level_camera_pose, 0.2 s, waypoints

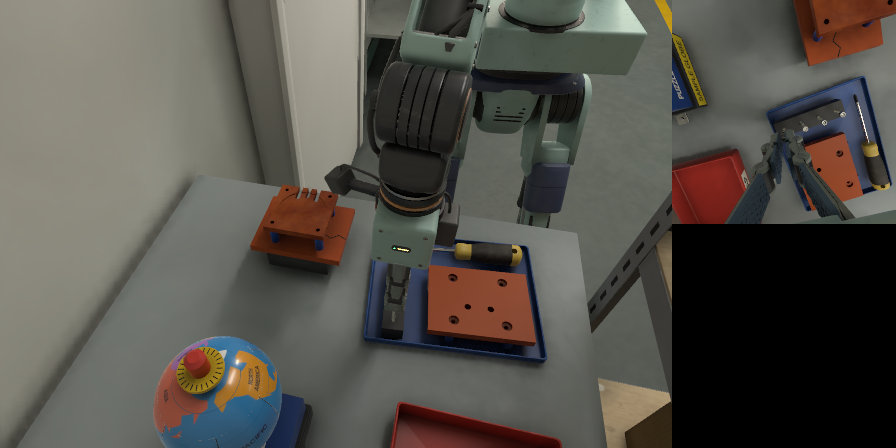R 63 492 312, -1 100 -1, 25 1 97, 7. Base. Camera 589, -2 75 66, 100 3 0
R516623328499600499525501597007 B500500500

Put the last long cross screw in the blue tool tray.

R516625328499600499525501597000
